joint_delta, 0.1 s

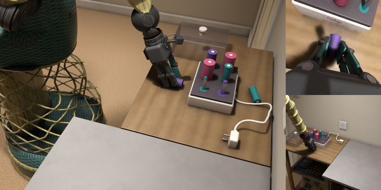R joints 154 -6 -3 133 -26 5 -145, 631 -232 31, 42 -6 -90, -13 -99 1, 30. Torso joints 476. Camera 685 -1052 700, -13 72 -68, 98 20 2

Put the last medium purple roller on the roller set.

R500500500500500501500493
